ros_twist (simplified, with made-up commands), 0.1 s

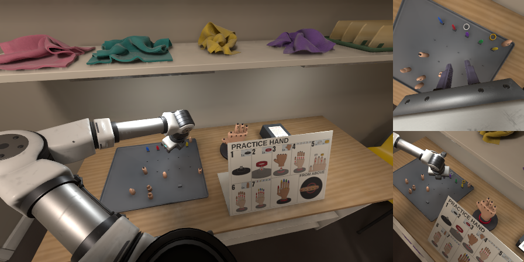R 701 31 129, 32 26 -91, 65 -76 1, 30. Base. Camera 253 -13 629, 73 -12 -67, -16 -99 0

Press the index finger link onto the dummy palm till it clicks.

twist: {linear: {x: -0.040, y: 0.170, z: -0.042}, angular: {x: 0.00, y: 0.05, z: 1.36}}
gripper: {position: 0.030}
cmd_vel: {linear: {x: 0.000, y: 0.000}, angular: {z: 0.00}}
